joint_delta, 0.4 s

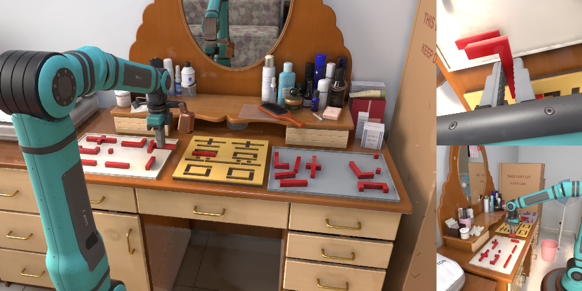R joints 7 -5 118 1 67 87, 578 -57 77, 1 1 -100, 100 -6 1, 13. Camera -555 -415 696, 87 12 -48, 13 -99 -2

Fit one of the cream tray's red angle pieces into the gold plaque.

R624493515495493378487
